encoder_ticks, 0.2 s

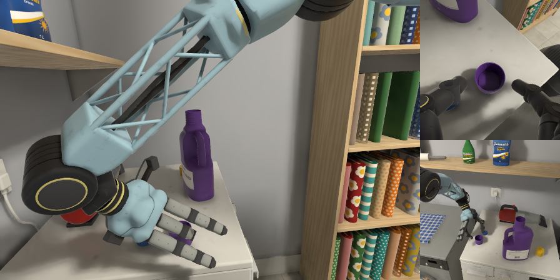R joints -81 83 16 49 -48 85 -123, 243 757 63, 51 -44 -74, -65 -76 1, 72, tips 0 -49 176, 30 124 157, 0 46 178, -30 125 156. Torso joints 714. Camera -199 702 387, 96 -9 -28, -11 -99 -4
1127,2987,2227,2602,1503,3016,651,72,0,-49,176,30,124,157,0,46,178,-30,125,156,714

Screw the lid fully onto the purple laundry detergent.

1135,2994,2222,2617,1499,2994,658,68,0,-47,176,30,125,157,0,45,178,-30,124,156,714
